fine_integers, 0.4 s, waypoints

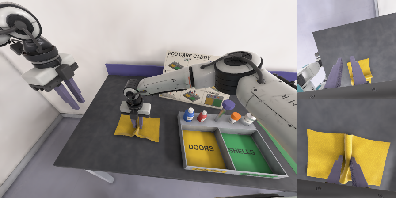R 456 23 14, 0 0 -100, -23 -97 0, 23. L 449 240 225, 1 0 -100, 97 -25 1, 24. Base. Head -5 46. Camera 150 -7 533, 69 -6 -72, -9 -100 0
45559,2290,1352,-31184,3610,14,2284,44900,23965,22463,24777,19222,47,2399,0,0,0,-884,8036

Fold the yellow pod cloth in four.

45546,2222,1564,-31198,3615,33,1582,44943,23970,22436,24779,19225,39,2399,-1,1,3,-879,8035
